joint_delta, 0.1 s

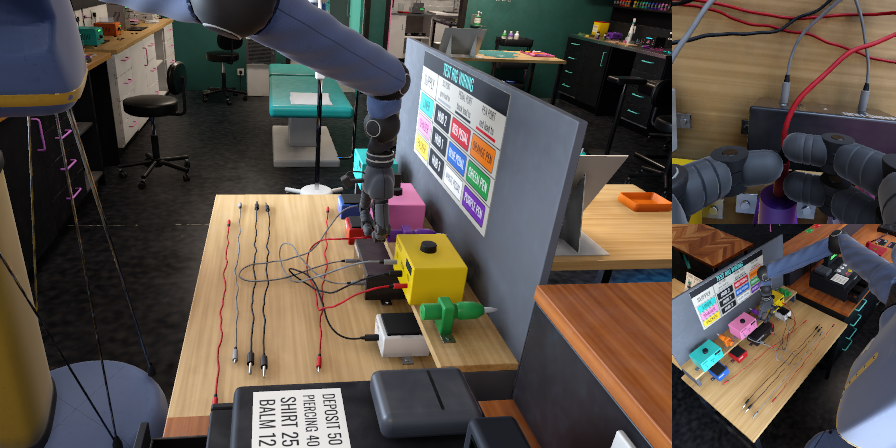R joints 84 53 -107 88 -67 -4 45, 780 -463 950, 3 0 -100, 18 98 0, 0, tips 0 -12 159, 15 8 160, -15 11 161. Torso joints 920. Base. Camera 304 -1469 1501, 32 85 -43, 94 -33 5

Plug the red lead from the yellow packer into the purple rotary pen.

R500494501486501504493500t500513492i500489493m500487493 B500500500
